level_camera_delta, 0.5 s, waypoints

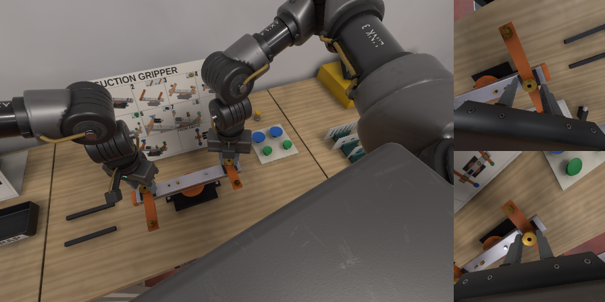R 7 552 339, 0 100 -1, 100 0 -6, 28. L -228 552 254, 0 100 0, -97 0 25, 44. Base. Head -30 56. Camera 1538, 0 83 56, 100 0 0

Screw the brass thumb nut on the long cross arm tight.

R500508499500500500472 L500507499500500500500 B500500500 E501500
